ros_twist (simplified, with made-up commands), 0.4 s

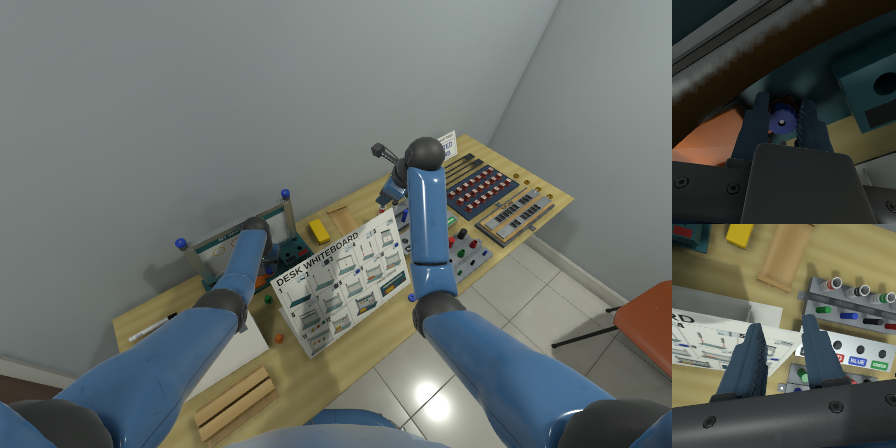R 659 -137 349, 38 20 -90, 82 -52 23, 33. L 608 232 38, 0 0 -100, -7 -100 0, 26. Base. Head 0 52. Camera 106 0 918, 62 0 -78, 0 -100 0

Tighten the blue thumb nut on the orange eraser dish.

right_twist: {linear: {x: 0.000, y: 0.000, z: 0.000}, angular: {x: 0.00, y: 0.00, z: 0.00}}
right_gripper: {position: 0.033}
left_twist: {linear: {x: -0.001, y: -0.004, z: 0.001}, angular: {x: 0.00, y: 0.00, z: -0.70}}
left_gripper: {position: 0.018}
cmd_vel: {linear: {x: 0.000, y: 0.000}, angular: {z: 0.000}}
head: {pan: 0.00, tilt: 0.00}
